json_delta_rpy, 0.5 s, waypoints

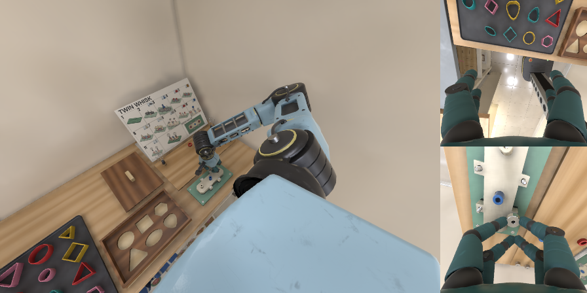R 344 -367 65, 3 -20 -98, 99 11 0, 15, tips 18 -16 130, 19 15 131, -19 7 131, -19 -4 131. L 328 363 288, 0 0 -100, 0 -100 0, 112, tips 19 66 131, 19 -66 131, -19 -66 131, -19 66 131. Base. Head -56 51. Camera 95 -64 689, 35 -53 -77, -83 -56 0

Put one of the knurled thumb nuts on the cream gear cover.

{"right": {"position": {"x": 0.6, "y": 0.4, "z": -5.6}, "rotation": {"roll": 0.0, "pitch": 0.0, "yaw": 0.5}, "grip": 0.01, "thumb": {"thumb_x": 1.0, "thumb_y": -0.2, "thumb_z": 0.0}, "index": {"index_x": 0.0, "index_y": -1.2, "index_z": -0.1}, "middle": {"middle_x": 0.0, "middle_y": -1.0, "middle_z": 0.0}, "ring": {"ring_x": 0.0, "ring_y": -1.0, "ring_z": 0.0}}, "left": {"position": {"x": 0.0, "y": -0.1, "z": 0.0}}, "base": {"forward": 0.0, "left": -0.1, "turn_left": 0.0}}
